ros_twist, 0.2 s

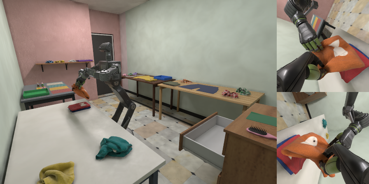R 400 -63 1017, 62 12 -78, -9 99 8, 2, tips 17 43 122, 21 62 126, 4 59 126, -13 53 122, -28 54 109. L 415 58 1030, 47 5 -88, -5 100 3, 0, tips 15 -45 123, 15 -63 125, 7 -45 63, -10 -43 56, -22 -42 51. Base. Camera 738 1578 1370, -57 -78 -27, -80 59 -2

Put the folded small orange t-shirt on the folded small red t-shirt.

right_twist: {linear: {x: -0.002, y: -0.001, z: 0.001}, angular: {x: 0.00, y: 0.00, z: 0.00}}
right_gripper: {position: 0.000}
right_thumb: {thumb_x: 0.000, thumb_y: 0.000, thumb_z: 0.000}
right_index: {index_x: 0.000, index_y: 0.000, index_z: 0.000}
right_middle: {middle_x: 0.000, middle_y: 0.000, middle_z: 0.000}
right_ring: {ring_x: 0.000, ring_y: 0.000, ring_z: 0.000}
right_little: {little_x: 0.000, little_y: 0.000, little_z: 0.000}
left_twist: {linear: {x: -0.002, y: -0.001, z: 0.001}, angular: {x: 0.00, y: 0.00, z: 0.00}}
left_gripper: {position: 0.000}
left_thumb: {thumb_x: 0.000, thumb_y: 0.000, thumb_z: 0.000}
left_index: {index_x: 0.000, index_y: 0.000, index_z: 0.000}
left_middle: {middle_x: 0.000, middle_y: 0.000, middle_z: 0.000}
left_ring: {ring_x: 0.000, ring_y: 0.000, ring_z: 0.000}
left_little: {little_x: 0.000, little_y: 0.000, little_z: 0.000}
cmd_vel: {linear: {x: 0.000, y: 0.000}, angular: {z: 0.00}}
